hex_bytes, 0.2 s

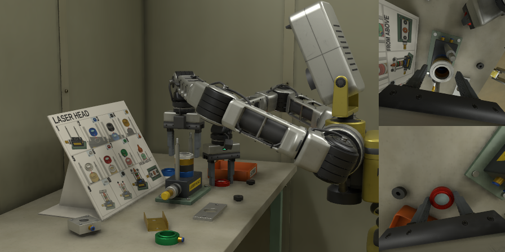R 101 427 1710, 0 100 -1, -91 0 -41, 55. L -16 310 1582, 0 100 -1, 94 0 -34, 68. Base. Camera 441, 0 14 99, 100 0 0

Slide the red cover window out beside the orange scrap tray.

8008008008008008006207FF80080080881B801BDD800800800
